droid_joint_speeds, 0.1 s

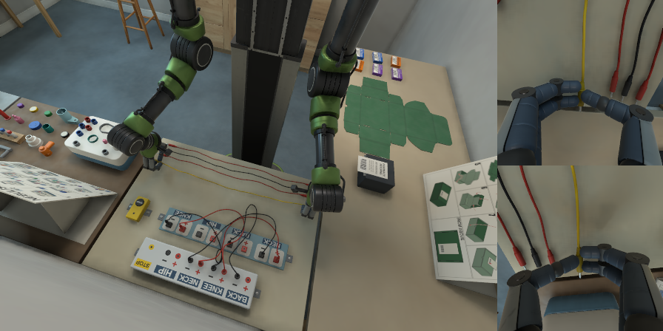R joints 17 -11 86 -10 -113 -17, 291 -301 30, 2 1 -100, 100 -3 2, 1, tips 0 -10 126, 12 8 129, -12 9 129. L joints 13 -11 86 -9 -112 -16, 296 286 29, 2 -1 -100, -100 2 -2, 0, tips 0 10 126, 12 -7 130, -12 -8 129. Torso joints 813. Base. Camera 664 124 810, -52 -10 -85, -28 96 6

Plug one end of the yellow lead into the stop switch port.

[0.28, -0.12, 0.38, 0.38, 0.15, -0.12, 1.00, 0.000, -0.005, 0.011, 0.000, 0.000, 0.000, 0.000, 0.000, 0.000, 0.15, -0.15, 0.38, 0.36, 0.18, -0.12, 1.00, 0.000, 0.000, 0.000, 0.000, 0.007, -0.009, 0.000, 0.000, 0.000, 0.000, 0.000, 0.000, 0.00]
